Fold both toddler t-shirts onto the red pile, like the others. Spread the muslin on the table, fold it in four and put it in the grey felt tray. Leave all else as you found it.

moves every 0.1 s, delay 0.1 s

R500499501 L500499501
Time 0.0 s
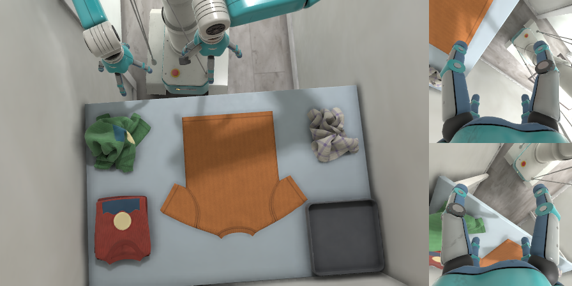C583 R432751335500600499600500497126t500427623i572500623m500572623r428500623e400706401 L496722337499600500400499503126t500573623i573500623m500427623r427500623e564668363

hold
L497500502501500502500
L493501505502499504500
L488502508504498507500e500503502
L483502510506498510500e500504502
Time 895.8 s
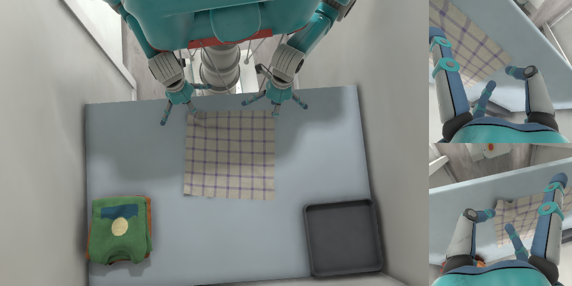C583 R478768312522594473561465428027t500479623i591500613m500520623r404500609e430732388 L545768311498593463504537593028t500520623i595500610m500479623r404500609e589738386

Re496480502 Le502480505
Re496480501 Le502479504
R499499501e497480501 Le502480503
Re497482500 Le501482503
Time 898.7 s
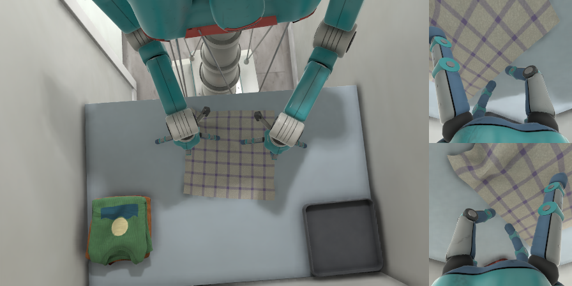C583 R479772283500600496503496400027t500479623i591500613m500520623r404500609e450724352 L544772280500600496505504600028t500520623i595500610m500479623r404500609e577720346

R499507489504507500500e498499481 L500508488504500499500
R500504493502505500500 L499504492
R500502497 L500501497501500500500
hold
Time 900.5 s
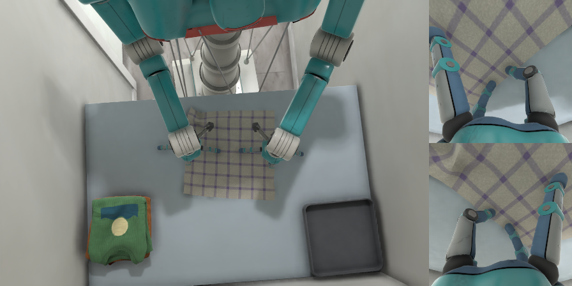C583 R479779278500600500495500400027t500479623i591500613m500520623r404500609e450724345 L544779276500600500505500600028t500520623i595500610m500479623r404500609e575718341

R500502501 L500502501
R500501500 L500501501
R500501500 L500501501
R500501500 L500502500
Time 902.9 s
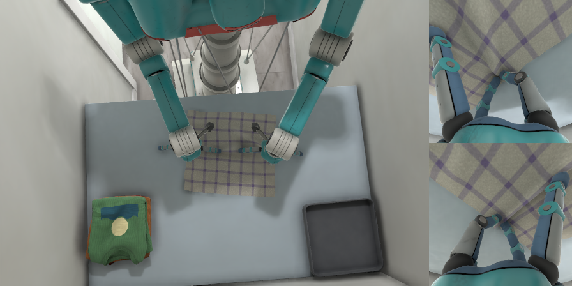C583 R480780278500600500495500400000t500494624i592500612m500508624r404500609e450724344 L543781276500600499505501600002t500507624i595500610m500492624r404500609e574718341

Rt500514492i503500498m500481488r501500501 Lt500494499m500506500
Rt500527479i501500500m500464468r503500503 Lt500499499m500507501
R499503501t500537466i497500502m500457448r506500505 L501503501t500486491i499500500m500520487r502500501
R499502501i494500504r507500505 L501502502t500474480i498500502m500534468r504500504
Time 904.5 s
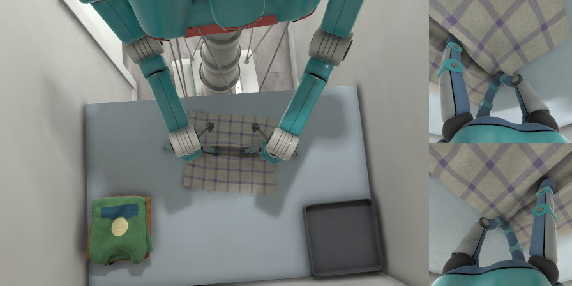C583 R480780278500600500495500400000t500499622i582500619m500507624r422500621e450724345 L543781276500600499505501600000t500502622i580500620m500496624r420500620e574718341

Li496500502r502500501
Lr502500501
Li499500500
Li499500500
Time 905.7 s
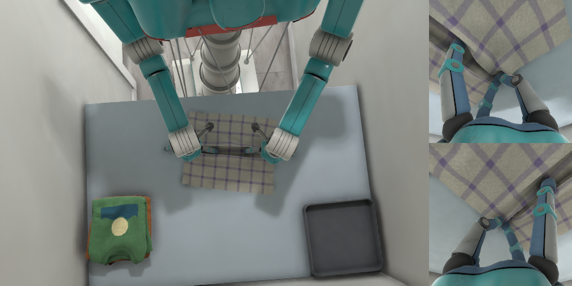C583 R479780278500600500495500400000t500499622i583500619m500507624r424500622e450724345 L543781276500600499505501600000t500502622i575500622m500496624r425500622e574718341

hold
R500497502499500501500 L501497501499500500500
R500492502498500501500 L501491501498500500500
R500488501496500500500 L501487501497500500500t500469470
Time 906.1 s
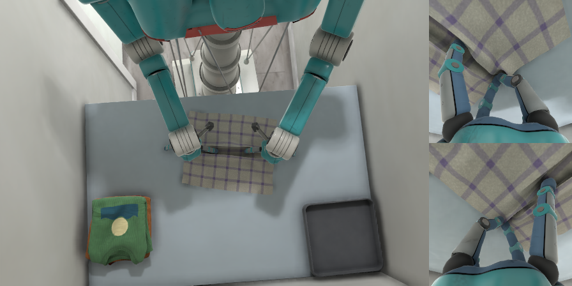C583 R479779278500600498495498400000t500499622i583500619m500507624r424500622e450724346 L544779276500600498505502600000t500500622i575500622m500495624r425500621e575718342

R500486501496500500500 L500486501496499500500t500470471m500542449
R500486501496500500500 L500486501496499500500m500543448
R500487500496500500500 L500487501497500500500
R500492500 L500491501t500485488i502500499m500532473r497500499
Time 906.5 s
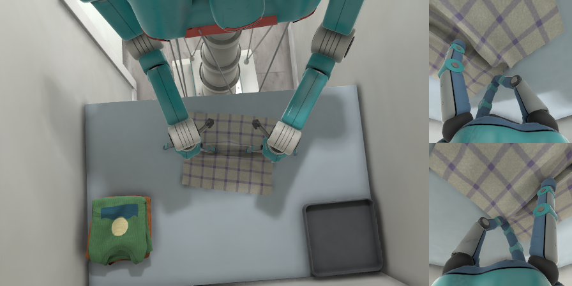C583 R479773278500600492495492400000t500499622i583500619m500507624r424500622e449724349 L544774276500600492504508600000t500498620i575500622m500493625r425500621e577719345

Li505500498r495500498
Li506500497m500533472r494500498
Lt500485487i497500501m500532473r503500502
Lt500488490i494500503m500527479r506500503
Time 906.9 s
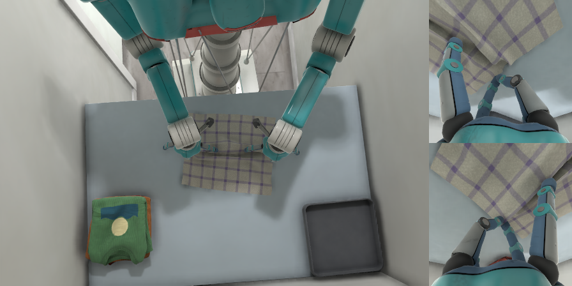C583 R479773278500600492495492400000t500499622i583500619m500507624r423500622e449724349 L544773276500600492504508600000t500500621i579500620m500493625r420500620e577719345

L500499500499500500500t500491492i494500503m500522484r506500503
Lt500494494i494500502m500516488r506500503
Lt500496497i508500496m500512493r493500496
Lt500495497i518500489m500512493r484500490
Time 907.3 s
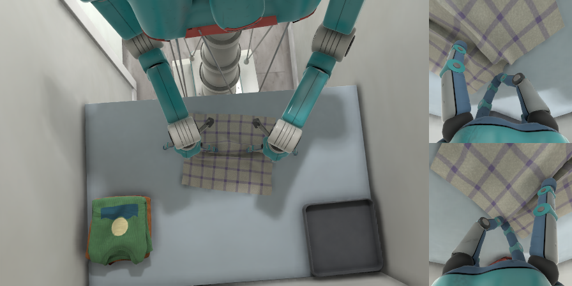C583 R479773278500600492495492400000t500499622i583500619m500507624r424500622e449724349 L544773276500600492504508600000t500503621i573500623m500494623r426500623e577719345

Lt500494497i520500488r482500489
Lt500493497i518500487m500513493r483500488
Li512500491r487500490
hold
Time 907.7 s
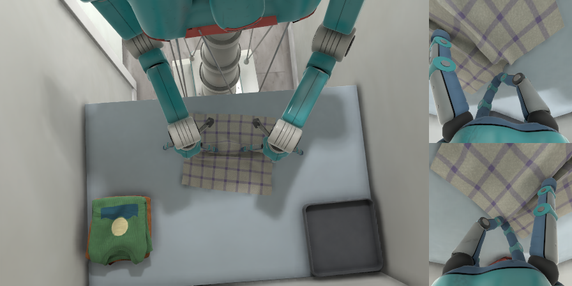C583 R479773278500600492495492400000t500499622i583500619m500507624r424500622e449724349 L544773276500600492504508600000t500503622i595500609m500494624r406500610e577719345

hold
Lt500493497m500514492
hold
hold
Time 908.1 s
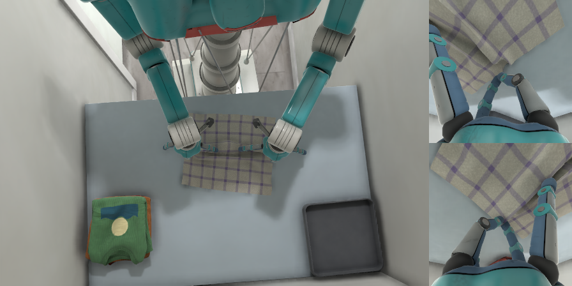C583 R479773278500600492495492400000t500499622i583500619m500507624r424500622e449724349 L544773276500600492504508600000t500502623i599500606m500494624r402500607e577719345

Lt500493496
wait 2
Ri507500494r488500492
Rr484500490
Rr484500489
Ri507500494r486500489
Ri507500494
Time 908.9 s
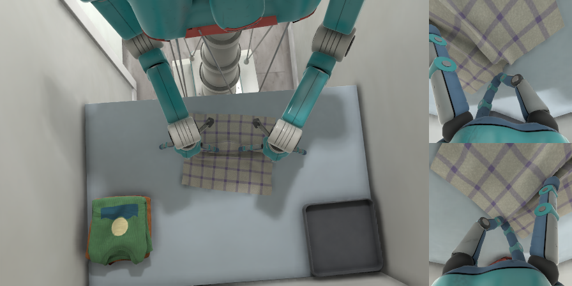C583 R479773278500600492495492400000t500499622i586500617m500507624r409500613e449724349 L544773276500600492504508600000t500502623i599500606m500494624r402500607e577719345

Ri507500494
Ri507500494
Ri507500494
Ri507500494
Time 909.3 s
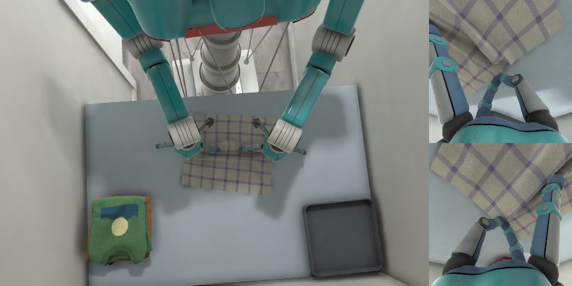C583 R479773278500600492495492400000t500499622i590500614m500507624r402500607e449724349 L544773276500600492504508600000t500502623i599500606m500494624r402500607e577719345

Ri507500494
Ri507500494
Ri507500494
hold
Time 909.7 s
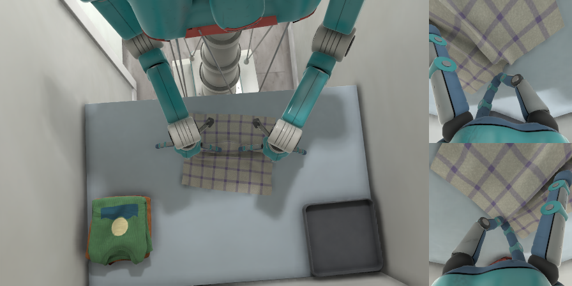C583 R479773278500600492495492400000t500499622i595500610m500507624r402500606e449724349 L544773276500600492504508600000t500502623i599500606m500494624r402500607e577719345

L500498504
L500497508
L500497514499500500500
L500497518498499500500
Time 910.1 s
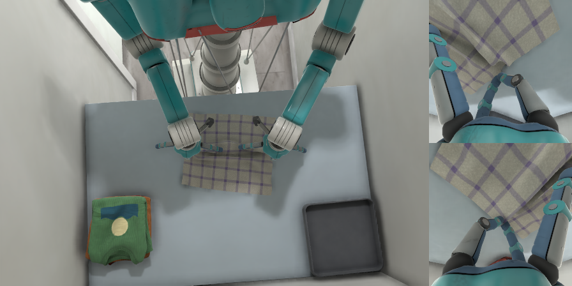C583 R479773278500600492495492400000t500499622i598500607m500507624r402500606e449724349 L544772278500600491504509600000t500502623i599500606m500494624r402500607e577720347

L500498522497499500500
L500498524497500499500
L500499525497500499500
L500500525497499500500
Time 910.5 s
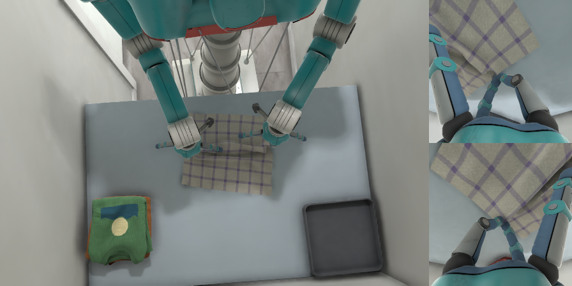C583 R479773278500600492495492400000t500499622i598500607m500507624r402500606e449724349 L544772289501599487504513599000t500502623i599500606m500494624r402500607e580724359

L499503526
L499506525498499500500
L500508518498499500500
L500510511
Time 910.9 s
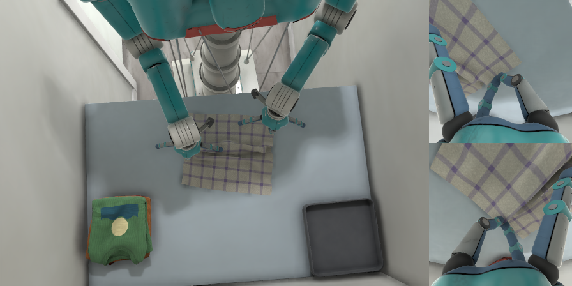C583 R479773278500600492495492400000t500499622i598500607m500507624r402500606e449724349 L544775299501599483502517599000t500502623i599500606m500494624r402500607e581725369

L500510505
L500509502
L500505500
hold
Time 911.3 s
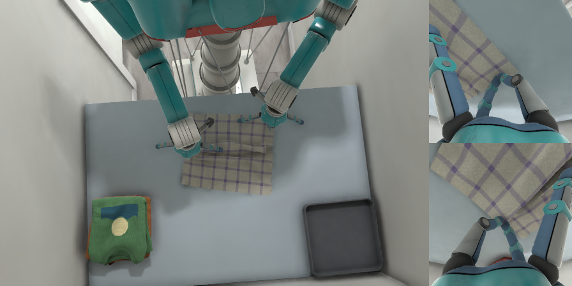C583 R479773278500600492495492400000t500499622i598500607m500507624r402500606e449724349 L544779300501599483502517599000t500502623i599500606m500494624r402500607e581725371

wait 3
L500499500
L500500500
L500501500
hold
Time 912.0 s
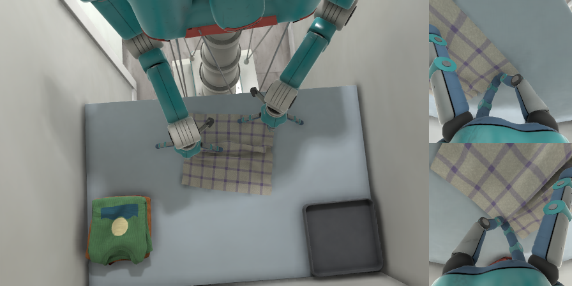C583 R479773278500600492495492400000t500499622i598500607m500507624r402500606e449724349 L544779300501599483502517599000t500502623i599500606m500494624r402500607e581725370

L500500500
hold
hold
hold
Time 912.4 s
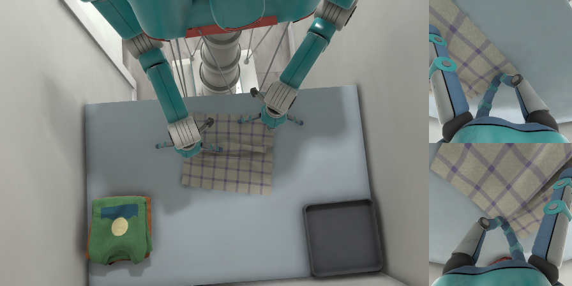C583 R479773278500600492495492400000t500499622i598500607m500507624r402500606e449724349 L544780300501599483502517599000t500502623i599500606m500494624r402500607e581725370

L499499503
L498500506
L497500509
L497500510
L497501510
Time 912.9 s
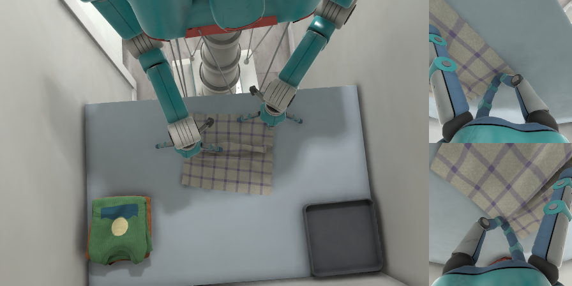C583 R479773278500600492495492400000t500499622i598500607m500507624r402500606e449724349 L543780302501599483502517599000t500502623i599500606m500494624r402500607e581725373

L497501509
L497500509
L497500509
L497500509
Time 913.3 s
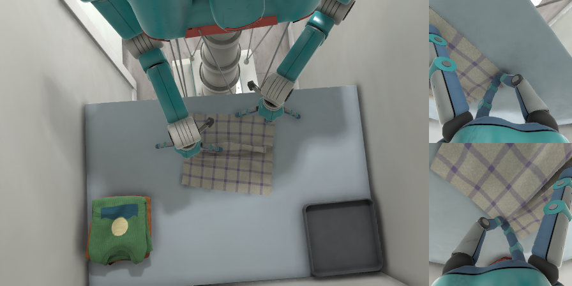C583 R479773278500600492495492400000t500499622i598500607m500507624r402500606e449724349 L542781306501599483502517599000t500502623i599500606m500494624r402500607e581725376

L497500509499500500500
L497501509
L497501510
L498501508
